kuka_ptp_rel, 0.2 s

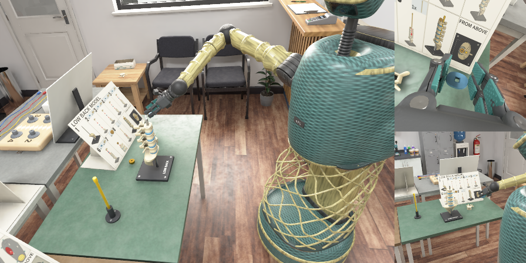R joints 147 81 17 119 31 53 86, 721 -594 101, 73 -33 -60, -41 -91 0, 44. Torso joints 523. Base. Camera 885 669 860, -26 -76 -60, -92 38 -8

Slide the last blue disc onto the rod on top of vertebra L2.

PTP_REL {A1 0.13, A2 -3.89, A3 2.14, A4 1.97, A5 3.20, A6 2.80, A7 2.19}
GRIP(31.4)
SET_base({forward 0.1, left 0.0, turn_left 0.05})
